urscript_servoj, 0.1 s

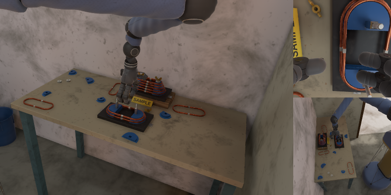R joints 87 78 -112 108 -64 -9 -42, 576 -600 86, 3 0 -100, -94 35 -3, 46, tips 0 -35 160, 15 33 160, -15 33 160. Torso joints 843. Base. Camera -435 -689 702, 86 0 -51, 5 -99 9
servoj([1.5176, 1.3599, -1.9609, 1.8780, -1.1244, -0.1644, -0.7302])
rq_move(178)
set_thumb([0.000, -0.035, 0.160])
set_index([0.015, 0.033, 0.160])
set_middle([-0.015, 0.033, 0.160])
set_torso([0.843])
set_base([0.000, 0.000, 0.0000])

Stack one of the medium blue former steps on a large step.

servoj([1.5885, 1.3286, -1.9409, 1.8956, -1.2148, -0.1285, -0.5919])
rq_move(173)
set_thumb([0.000, -0.037, 0.160])
set_index([0.015, 0.035, 0.160])
set_middle([-0.015, 0.035, 0.160])
set_torso([0.841])
set_base([0.000, 0.000, -0.0003])
